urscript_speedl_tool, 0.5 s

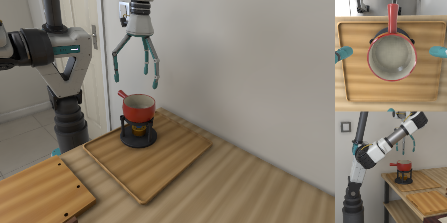R -76 255 640, 0 100 0, 95 0 32, 136, tips 0 -74 199, 64 38 199, -65 37 200. Camera 518, 5 51 86, 100 -9 0

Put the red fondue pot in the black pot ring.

speedl(in_tool([0.002, 0.000, 0.000, 0.01, -0.01, 0.00]), a=5)
rq_move(56)
set_thumb([0.000, 0.000, 0.000])
set_index([0.000, 0.000, 0.000])
set_middle([0.000, 0.000, 0.000])
